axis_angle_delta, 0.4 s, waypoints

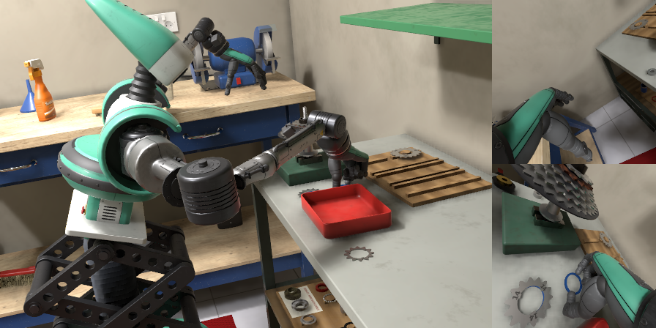R 548 -240 816, 0 2 -100, 71 70 1, 22, tips 16 21 106, 17 72 108, 6 44 68, -10 41 60, -22 41 54. L 452 298 985, 0 -1 -100, -100 0 0, 96, tips 15 12 123, 21 -106 124, 4 -106 125, -13 -107 122, -28 -104 102. Base. Camera 109 -1364 1315, 18 93 -32, 97 -22 -12

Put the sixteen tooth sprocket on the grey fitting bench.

right position: 0.0 0.0 -0.1; gripper: 2.6; thumb: -0.1 -0.3 0.0; index: -0.1 0.4 0.0; middle: 0.0 0.0 0.0; ring: 0.0 0.0 0.0; little: 0.0 0.0 0.0
left position: 0.0 0.0 0.0
base: 0.0 0.0 0.0
